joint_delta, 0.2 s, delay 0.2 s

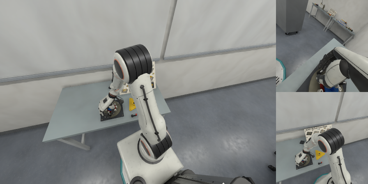R joints -5 24 124 -112 -55 69, 452 168 52, -7 -2 -100, 0 100 -2, 22, tips 21 45 177, 34 87 178, 9 88 178, -14 57 89, -31 56 80. Torso joints 542. Camera 9 121 804, 56 -30 -77, -47 -88 0

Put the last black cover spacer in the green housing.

R518433486460420577499t500500499i500500500m500500500r500500504l501500503
